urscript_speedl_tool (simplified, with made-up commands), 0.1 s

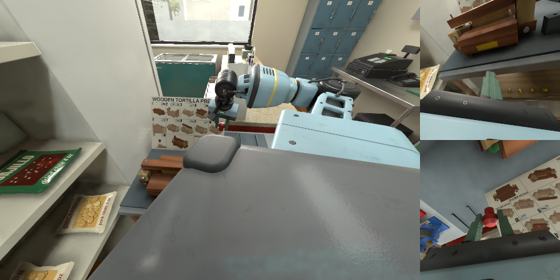R 52 366 512, 0 97 25, -95 -8 31, 32. L -160 571 163, -13 37 92, 86 50 -8, 0. Base. Head -62 41. Camera 1422, 0 66 75, 100 0 0

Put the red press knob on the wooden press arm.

right: speedl(in_tool([0.139, 0.246, -0.018, -0.53, 0.00, -1.24]), a=5)
right: rq_move(254)
left: speedl(in_tool([0.000, 0.000, 0.000, 0.00, 0.00, 0.00]), a=5)
left: rq_move(255)
set_base([0.000, 0.000, 0.00])
set_head([0.00, 0.00])
